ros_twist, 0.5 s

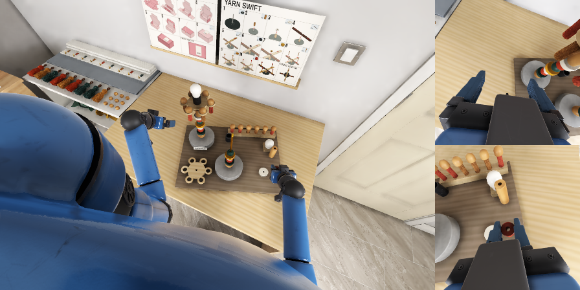R 548 -64 73, 66 25 -71, 35 -93 0, 28. L 476 487 213, 63 13 -77, 19 -98 0, 94. Base. Camera 93 29 874, 48 23 -85, 43 -90 0

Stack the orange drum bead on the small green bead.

right_twist: {linear: {x: -0.038, y: 0.127, z: 0.182}, angular: {x: -0.01, y: 0.00, z: 0.24}}
right_gripper: {position: 0.000}
left_twist: {linear: {x: 0.000, y: 0.000, z: 0.000}, angular: {x: 0.00, y: 0.00, z: 0.00}}
left_gripper: {position: 0.094}
cmd_vel: {linear: {x: 0.000, y: 0.000}, angular: {z: 0.000}}
